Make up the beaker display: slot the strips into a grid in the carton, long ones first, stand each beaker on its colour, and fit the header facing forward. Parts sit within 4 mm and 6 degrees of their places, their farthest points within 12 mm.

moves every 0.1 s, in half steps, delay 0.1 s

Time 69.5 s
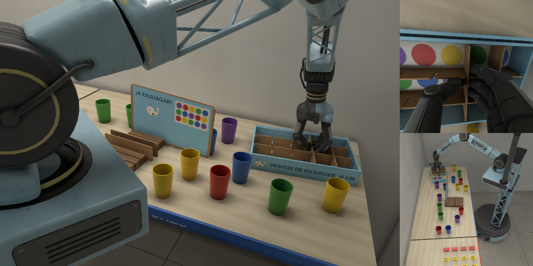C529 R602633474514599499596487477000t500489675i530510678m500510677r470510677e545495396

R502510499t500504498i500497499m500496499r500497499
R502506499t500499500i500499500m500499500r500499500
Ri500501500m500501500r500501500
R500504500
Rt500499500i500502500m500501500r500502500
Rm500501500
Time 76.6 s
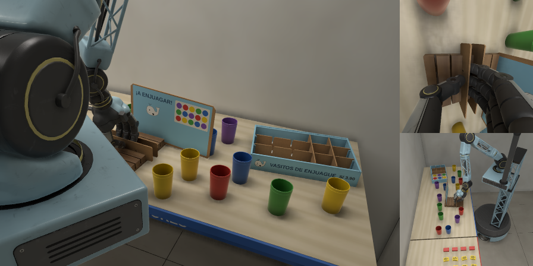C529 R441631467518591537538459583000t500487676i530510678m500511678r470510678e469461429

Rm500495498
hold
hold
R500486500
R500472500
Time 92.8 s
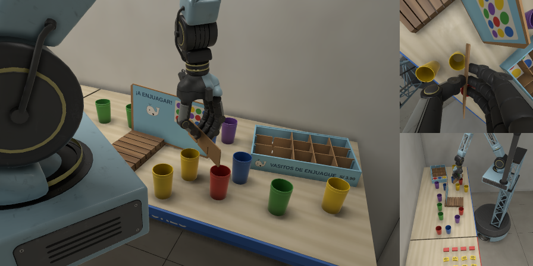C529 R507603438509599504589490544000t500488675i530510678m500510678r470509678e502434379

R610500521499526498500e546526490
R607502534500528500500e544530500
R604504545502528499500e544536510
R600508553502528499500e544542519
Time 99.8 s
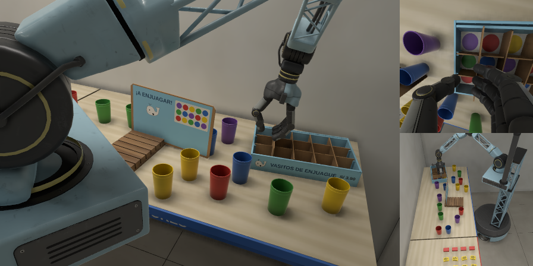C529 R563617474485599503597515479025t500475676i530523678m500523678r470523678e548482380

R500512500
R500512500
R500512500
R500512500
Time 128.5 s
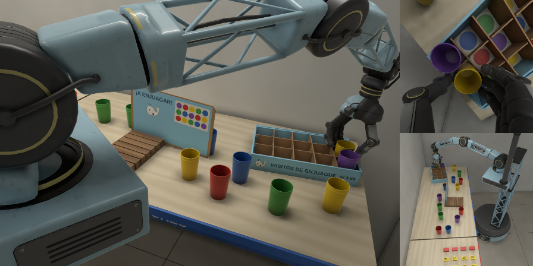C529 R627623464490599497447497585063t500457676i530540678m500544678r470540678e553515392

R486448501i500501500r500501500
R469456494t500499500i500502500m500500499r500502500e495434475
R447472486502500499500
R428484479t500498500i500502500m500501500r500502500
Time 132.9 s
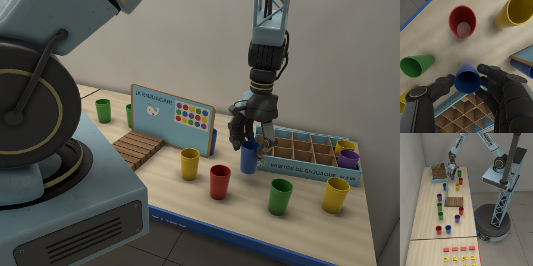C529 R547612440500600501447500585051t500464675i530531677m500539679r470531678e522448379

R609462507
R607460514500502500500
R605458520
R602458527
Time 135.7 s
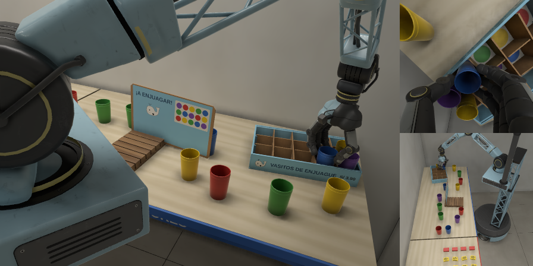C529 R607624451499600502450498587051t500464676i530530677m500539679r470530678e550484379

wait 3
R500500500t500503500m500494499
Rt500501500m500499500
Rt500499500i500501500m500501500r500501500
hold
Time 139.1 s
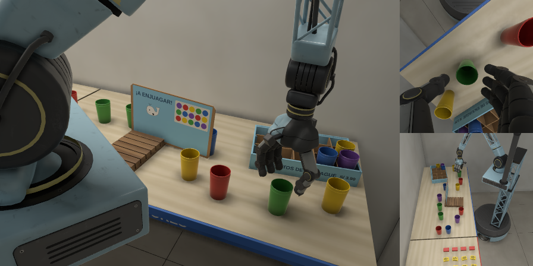C529 R560617407500600501446499584075t500450676i530548678m500548678r470548678e529446362

hold
hold
R500512503t500501500i500499500m500499500r500499500
R500524503t500502500i500498500m500498500r500498500
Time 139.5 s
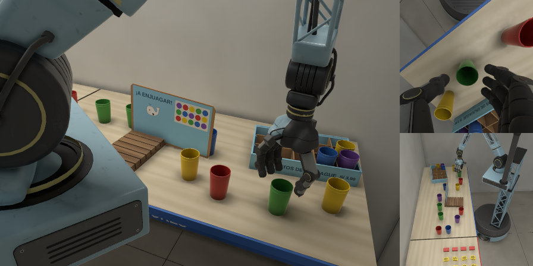C529 R560617407500600500447500585075t500450676i530548678m500548678r470548678e529446362

R500530503i500499500m500499500r500499500
R501528502t500505500i500498500m500498500r500498500
R501522502t500503500i500497500m500497500r500497500
R500522500t500505500i500494500m500494500r500494500
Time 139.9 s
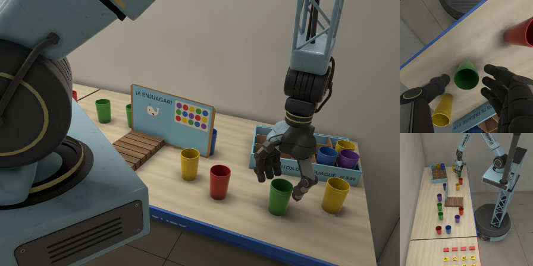C529 R560623408500600500447500585070t500452676i530546678m500546678r470546678e532450365

Rt500507500i500491500m500491500r500491500
Rt500510500i500489500m500489500r500489500
Rt500502500i500499500m500499500r500499500
R500500500t500505500i500498500m500498500r500498500
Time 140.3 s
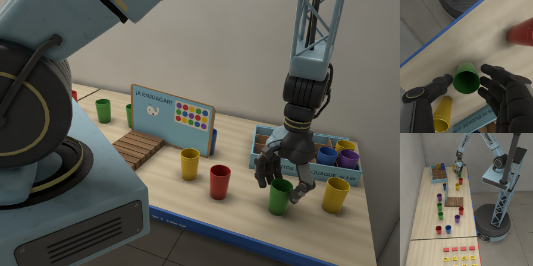C529 R560625408500600500447500585054t500460676i530537678m500537678r470537678e532451366

Rt500507498i500498499m500497499r500498499
R500492500t500508498i500496499m500495499r500496499
R500476500t500507499i500496500m500494499r500496500
R506460511i500497500m500493499r500497500
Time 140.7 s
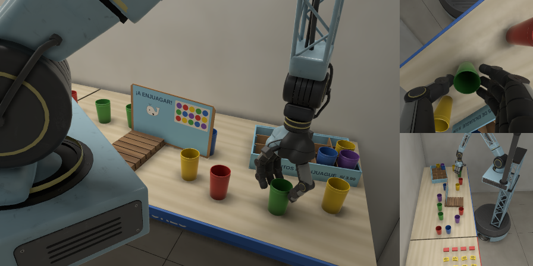C529 R560624408500600500447500584052t500463675i530535677m500539678r470535677e531450366

R517448527m500492499
R532446552t500506499i500498500m500491499r500498500
R547448570
R553452583t500507499
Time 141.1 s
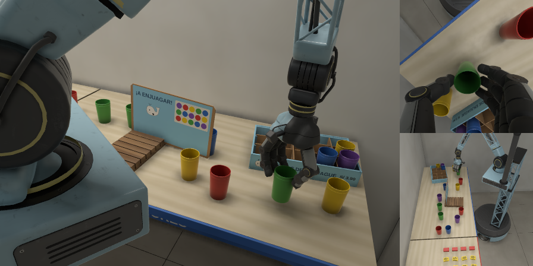C529 R563615413500600500447500584052t500463675i530532677m500539678r470532677e529447363

R555454587
R557454588500502500500
R555454587i500499500m500489498r500499500
R557456588
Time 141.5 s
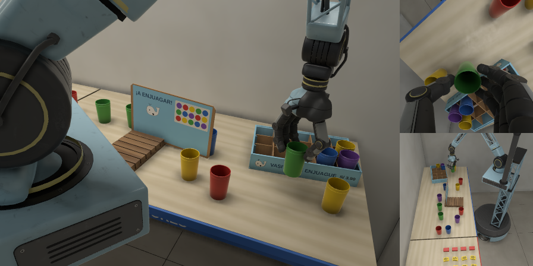C529 R574606430500600500447500585052t500464675i530531677m500539679r470531677e531450366

R557456588
R553460581
R548468574
R536486556
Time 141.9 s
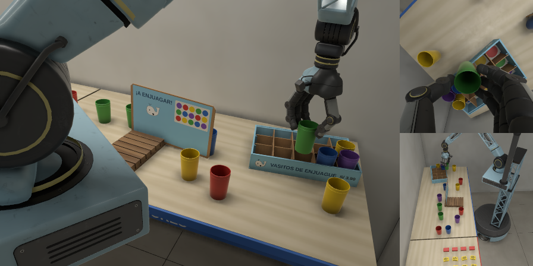C529 R586596449499600500447500585052t500464676i530531677m500539679r470531677e534457375

R523508535
R510518515
hold
hold
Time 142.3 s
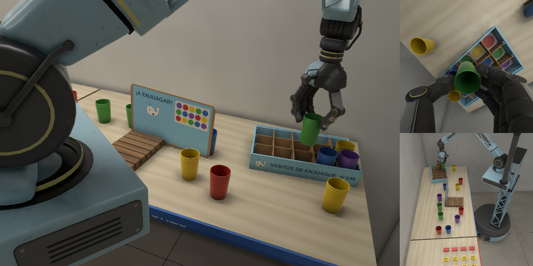C529 R590597455499600500447500585052t500464676i530531677m500539679r470531677e536462378

hold
hold
R503518497503502500500
R505536496504504502500
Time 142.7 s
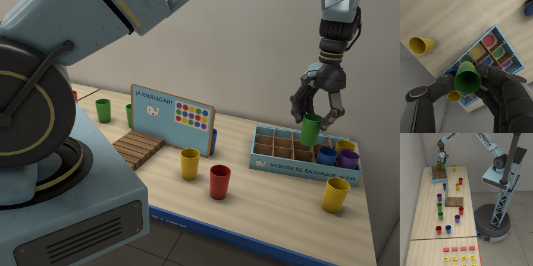C529 R590597455500600500447500585052t500464676i530531677m500539679r470531677e536462378

R505558496
R504566499
R498576501
R500574500
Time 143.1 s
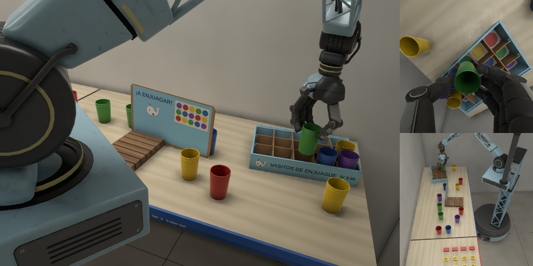C529 R591607455499600502449498586052t500464676i530531677m500539679r470531677e539467379

R499568498
R499554498
R498538501
R500526500
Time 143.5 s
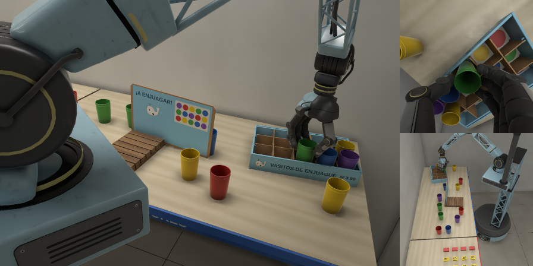C529 R591621455499600502449498586052t500464676i530531677m500539679r470531677e543475382

hold
R499504498
R499500498
hold
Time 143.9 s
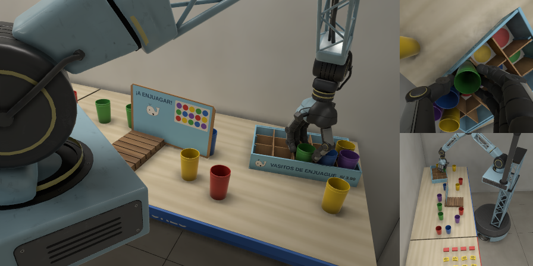C529 R591624455499600502449498586051t500464676i530531677m500539678r470531677e544477383

hold
R500502500t500503499m500495499
Rt500499500m500499500
Ri500501500m500501500r500501500
R500502500
Rt500499500i500502500m500501500r500502500
Ri500502500m500501500r500502500
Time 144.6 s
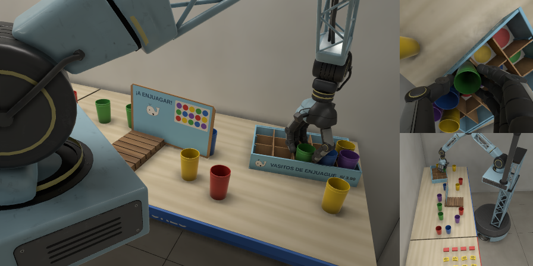C529 R591624455499600502449498586055t500462676i530532677m500540679r470532677e544477383

Rt500494500i500506500m500505500r500506500
Ri500508500r500508500
Rt500496500m500502499
hold
R500488500i500502501m500498500r500502501
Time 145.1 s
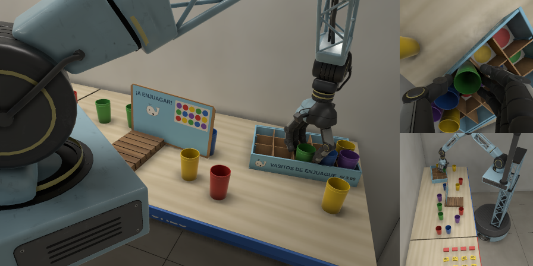C529 R591625455499600502449498586063t500457676i530539677m500544678r470539678e544477383

R498472501t500499500r500502500
R498454501i500502500m500498500
R499446496i500501500r500501500
R504454471t500497500i500502500m500501500r500502500
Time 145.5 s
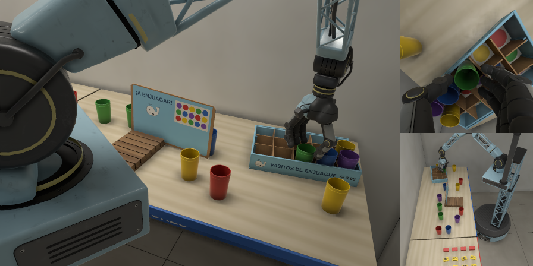C529 R591620455499600502449498586062t500457675i530541678m500542678r470541678e542474382

R512470436t500499500i500501500m500500501r500501500
R518486405t500496500i500503500m500503500r500503500
R523492389498498501500t500499500i500501500m500500499r500501500
R523496383497498500500t500496500i500504500m500503499r500504500e510472427
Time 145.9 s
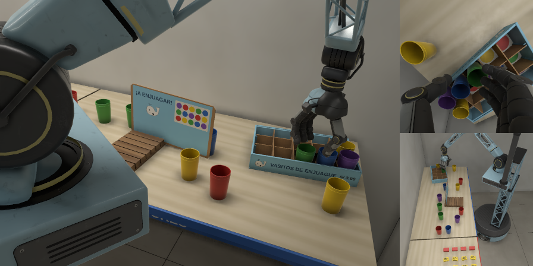C529 R593613444499600502449498586064t500455675i530543678m500543678r470543678e541466374

R523496383t500499500i500501500m500501500r500501500
R521500390497498500500t500496500i500504500m500504500r500504500
R519504400t500496500m500504500
R513518427i500503500
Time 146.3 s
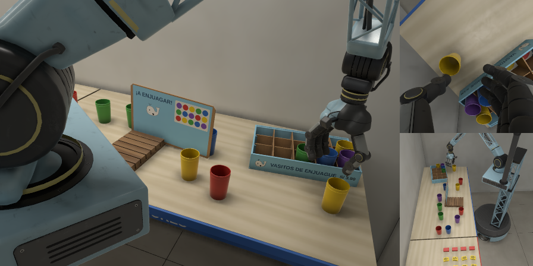C529 R598612419500600501447499585070t500452675i530546678m500546678r470546678e543460357

R508528460
R503528487
hold
hold
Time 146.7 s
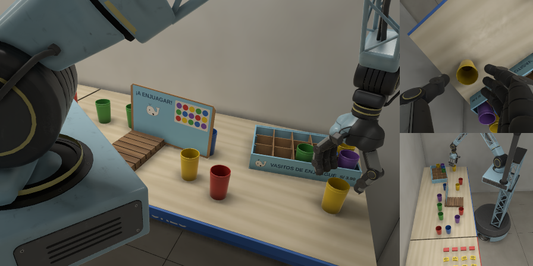C529 R599617411500600501447499585075t500450675i530548678m500548678r470547678e545462355

hold
hold
R501512502t500501500
R500522503t500502500i500498500m500498500r500498500
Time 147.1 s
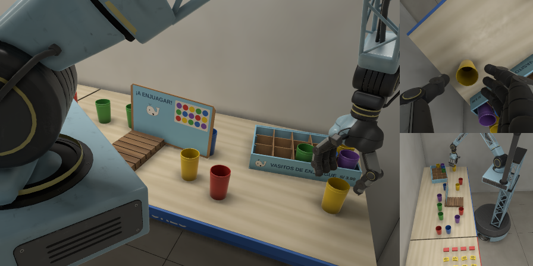C529 R599617411500600500447500585075t500450675i530548678m500548678r470547678e545462355

R500528503i500499500m500499500r500499500
R501526502t500505500i500497500m500498500r500498500
R500524500t500503500m500497500r500497500
R500522500t500505500i500494500m500494500r500494500
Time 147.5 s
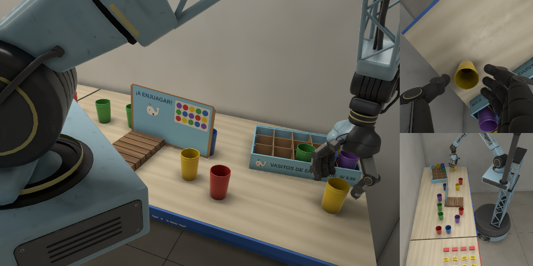C529 R599623412500600500447500585071t500453675i530546678m500547678r470546678e547466357

R500514500t500507500i500492500m500491500r500491500
Rt500510500i500490500m500490500r500490500
Rt500501500i500499500m500500501r500500501
Rt500504500i500498500m500499500r500499500
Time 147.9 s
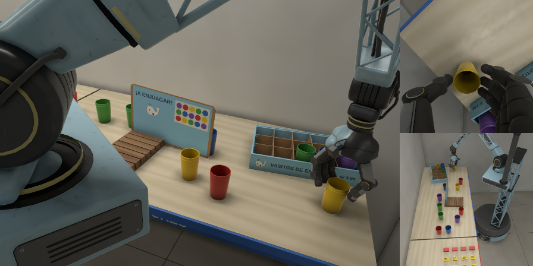C529 R599625412500600500447500585056t500459676i530539678m500539678r470538678e548467358

Rt500502500i500497500m500498500r500498500
Rt500505500i500495500m500495500r500495500
Rt500504500i500496500m500495500r500495500
Rt500501500i500499500m500499500r500500499
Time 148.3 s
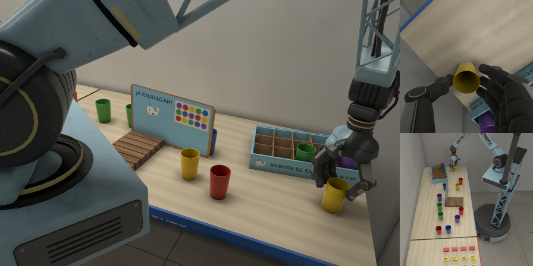C529 R599625412500600500447500585051t500462676i530534678m500537678r470535678e548467358

Rt500503499i500499499m500498499r500500499
Rt500507498i500498499m500496499r500499499
Rr500498500
Rt500507499i500498500m500494499r500497500
Ri500498500m500493499
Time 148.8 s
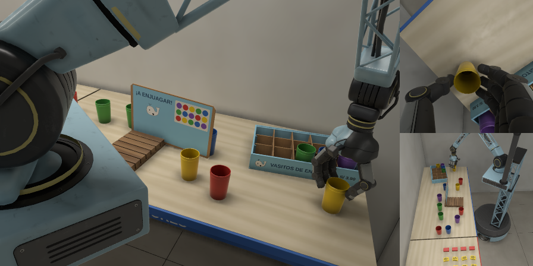C529 R599625412500600500447500585050t500464675i530532677m500538678r470533677e548467358

Ri500498500m500492499r500498500
R500496500i500498500
R500484500t500506499m500491499r500499500
R498468504r500499500
R494446518
